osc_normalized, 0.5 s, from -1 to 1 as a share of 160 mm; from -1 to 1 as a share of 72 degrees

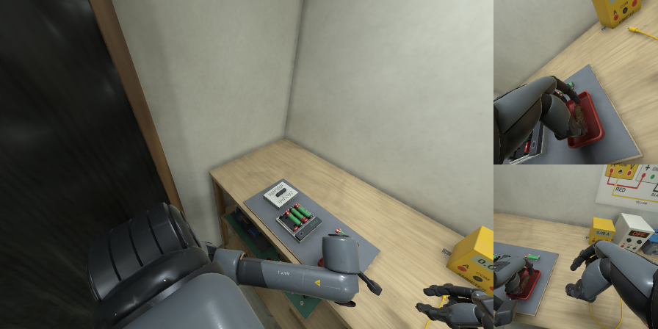R 481 -68 190, 0 47 -88, 98 -16 -9, 16, tips 17 24 123, 25 69 125, 6 44 75, -13 40 67. L 499 101 51, 1 0 -100, -99 -15 -1, 27, tips 15 -17 124, 26 -75 125, 6 -45 63, -14 -43 56. Base. Camera 102 69 655, 47 62 -62, 80 -60 0

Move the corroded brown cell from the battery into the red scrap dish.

[0.000, 0.000, 0.000, 0.000, 0.000, 0.000, 0.68, 0.000, 0.000, 0.000, 0.000, 0.000, 0.000, 0.000, 0.000, 0.000, 0.000, 0.000, 0.000, -0.012, -0.007, 0.017, 0.000, 0.000, 0.000, 0.75, 0.000, 0.000, 0.000, 0.000, 0.000, 0.000, 0.000, 0.000, 0.000, 0.000, 0.000, 0.000, 0.000, 0.000, 0.000]
